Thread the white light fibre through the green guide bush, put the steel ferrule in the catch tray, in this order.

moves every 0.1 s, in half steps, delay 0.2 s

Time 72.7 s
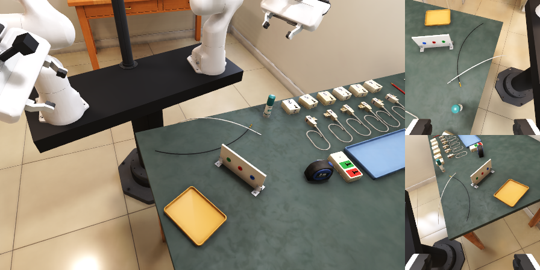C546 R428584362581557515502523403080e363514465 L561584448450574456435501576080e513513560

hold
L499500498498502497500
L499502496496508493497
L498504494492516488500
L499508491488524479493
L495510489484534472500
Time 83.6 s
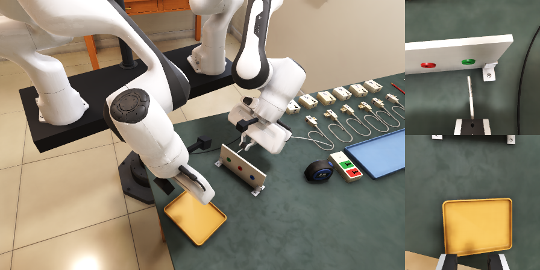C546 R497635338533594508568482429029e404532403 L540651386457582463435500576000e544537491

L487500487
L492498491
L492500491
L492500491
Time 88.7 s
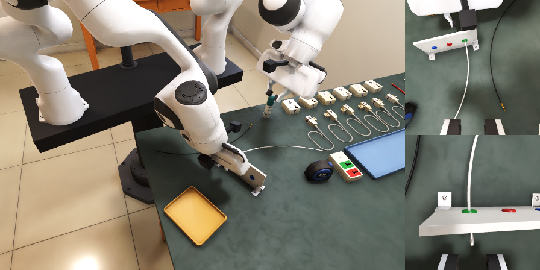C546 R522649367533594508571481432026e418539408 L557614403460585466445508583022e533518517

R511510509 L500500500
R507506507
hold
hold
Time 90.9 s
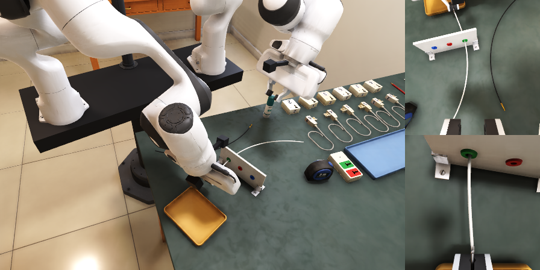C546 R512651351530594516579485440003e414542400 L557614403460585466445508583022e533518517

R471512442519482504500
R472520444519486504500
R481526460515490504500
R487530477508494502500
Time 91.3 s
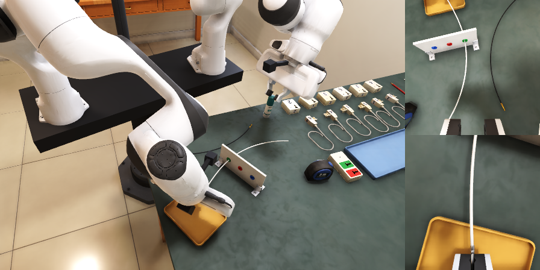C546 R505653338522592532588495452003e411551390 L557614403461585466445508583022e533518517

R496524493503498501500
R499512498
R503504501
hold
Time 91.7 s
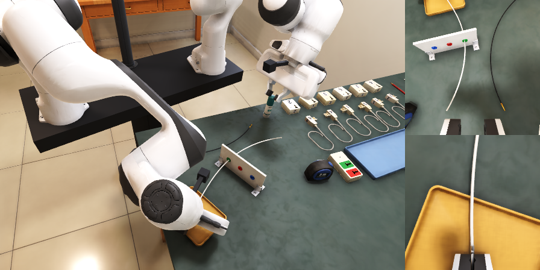C546 R502658332519590540590500457003e412559384 L557614403460585466445508583022e533518517

hold
hold
hold
R500500500500500500523
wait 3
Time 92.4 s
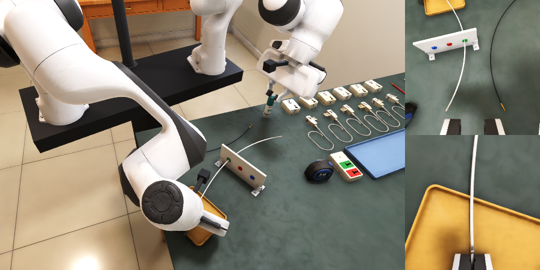C546 R502659332519590540590500457003e412560384 L557614403460585466445508583022e533518517

hold
hold
hold
hold
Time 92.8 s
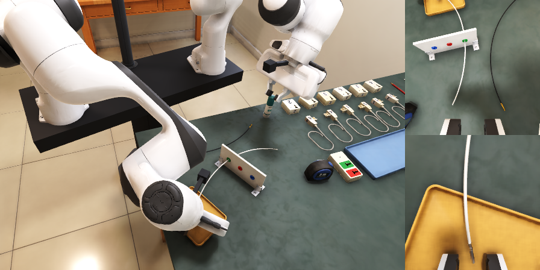C546 R502659332519590540590500457026e412560384 L557614403460585466445508583022e533518517

R500490500
R500472500
R497446502
R490426507
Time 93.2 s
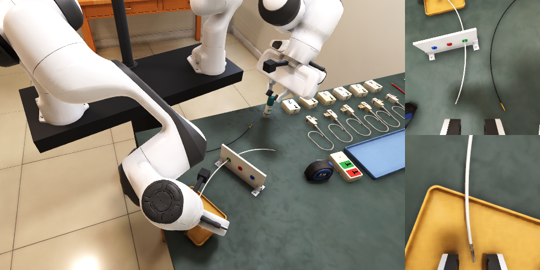C546 R502657332519590540590500457026e412559385 L557614403460585466445508583022e533518517

R483414514
R479410519
R479422519
R482444512
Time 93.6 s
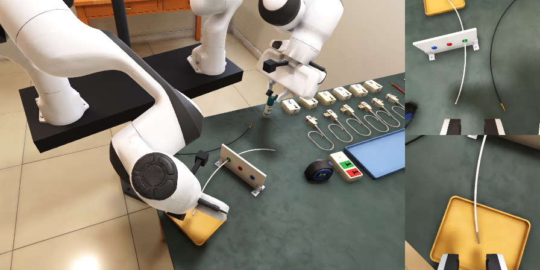C546 R499641335519590539590500457026e408550388 L557614403460585466445507583022e533518517

R488470508
R497488502
hold
R500500500
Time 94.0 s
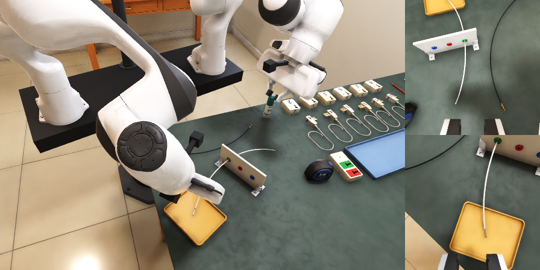C546 R496630337519590539590500457026e404541393 L557614403460585466445508583022e533518517

hold
hold
hold
hold
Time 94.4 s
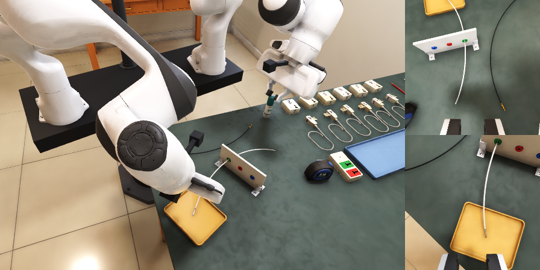C546 R496630337519590540590500457026e404541393 L557614403460585466445508583022e533518517

hold
hold
hold
hold
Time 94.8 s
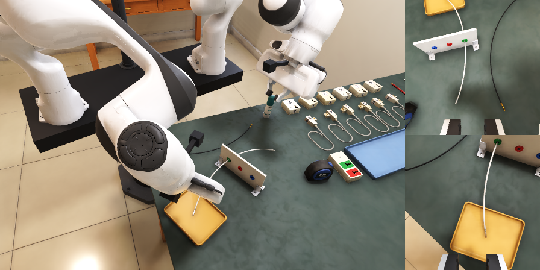C546 R496630337519590540590500457026e404541393 L557614403460585466445508583022e533518517

done
